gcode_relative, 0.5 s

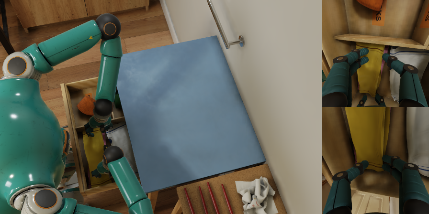R 266 -85 697, -21 0 -98, 98 0 -21, 31, tips 0 -25 145, 12 24 146, -12 23 147. L 272 108 699, -21 0 -98, 98 0 -21, 31, tips 0 25 145, 12 -23 147, -12 -24 147. Base. Camera 324 -467 2180, 15 38 -91, 96 -26 5

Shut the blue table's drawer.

T1 G91 G1 X8.0 Y-0.8 Z0.2 A0.2 B-5.6 C0.2 S31.8
T2 G91 G1 X6.6 Y-0.6 Z1.0 A0.2 B-5.5 C0.0 S32.9
